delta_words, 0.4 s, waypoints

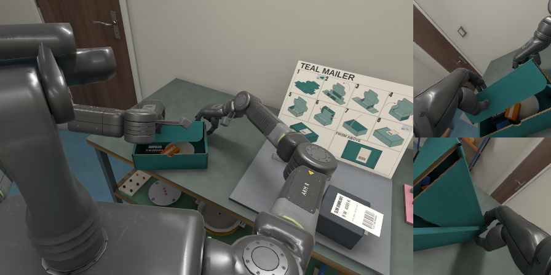R 7 591 747, -22 97 13, -82 -26 51, 22, tips 15 28 125, 24 66 126, 6 65 125, -10 40 66, -22 39 59. L -136 474 620, -2 90 43, 5 43 -90, 25, tips 15 -26 124, 23 -66 125, 6 -67 125, -10 -40 62, -22 -40 56. Base. Camera 1441, 2 65 76, 100 -3 0

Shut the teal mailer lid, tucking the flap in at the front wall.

R right 0 tipaway 0 close 1t500500499i500498500r500500500l500500500 L right 1 down 21 near 2 tipaway 18 cw 1 tipleft 1 close 5t501497500i500500500m500501500r500499499l500500500 B500500500
